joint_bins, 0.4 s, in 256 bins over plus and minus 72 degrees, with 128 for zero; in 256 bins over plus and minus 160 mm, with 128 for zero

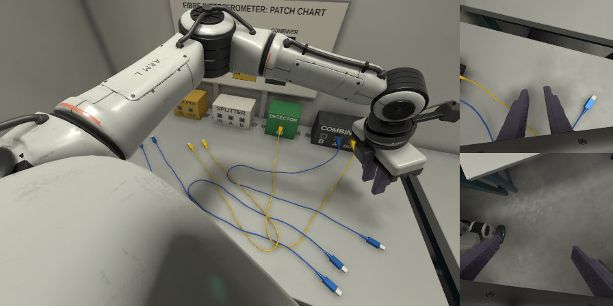R joints 30 122 -23 100 119 -96 -3, 283 -542 233, 0 0 -100, 0 -100 0, 128. L joints 102 19 -104 87 90 -60 30, 565 1 81, 31 -24 -92, -63 -78 -1, 27. Torso joints 363. Base. Head 45 45. Camera 127 58 454, 50 50 -71, 71 -71 0

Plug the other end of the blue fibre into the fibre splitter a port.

128 128 128 128 128 128 128 255 121 122 136 130 144 120 67 54 128 128 128 128 128 128
